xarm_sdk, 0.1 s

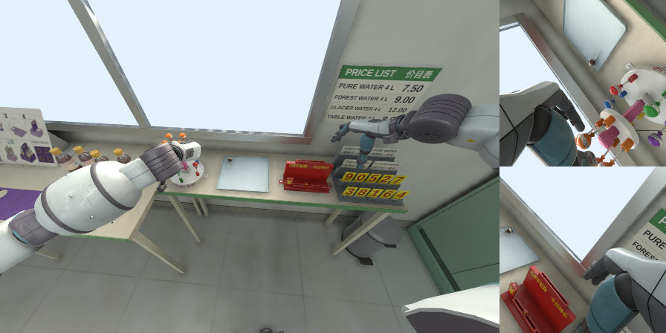R 569 -438 265, 10 1 -99, 98 15 10, 119, tips 21 -14 152, 30 130 154, 6 130 154. L 733 192 234, 81 51 -28, -40 84 37, 22, tips 22 -29 153, 22 -88 155, 8 -54 91. Base. Camera 174 -12 678, 67 -10 -74, -15 -99 0
right.set_servo_cartesian([569.4, -437.5, 264.6, 174.2, 0.0, 98.4])
right.set_gripper_position(850)
right.move_thumb(21.3, -13.6, 151.9)
right.move_index(29.9, 129.6, 153.6)
right.move_middle(5.8, 130.3, 154.5)
left.set_servo_cartesian([733.2, 191.7, 234.4, 127.6, 62.3, 156.7])
left.set_gripper_position(155)
left.move_thumb(21.6, -28.7, 152.8)
left.move_index(22.3, -87.7, 155.0)
left.move_middle(8.3, -53.9, 91.1)
base.move(0.0, 0.0, 0.0)

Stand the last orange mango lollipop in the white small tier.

right.set_servo_cartesian([569.2, -437.7, 264.6, 174.2, 0.0, 98.4])
right.move_thumb(21.2, -13.5, 151.9)
right.move_index(30.0, 129.5, 153.6)
right.move_middle(5.7, 130.2, 154.5)
left.set_servo_cartesian([712.7, 182.9, 242.8, 128.7, 62.1, 158.0])
left.set_gripper_position(156)
left.move_thumb(21.6, -28.1, 152.8)
left.move_index(22.2, -87.4, 154.9)
left.move_middle(8.1, -54.3, 91.5)
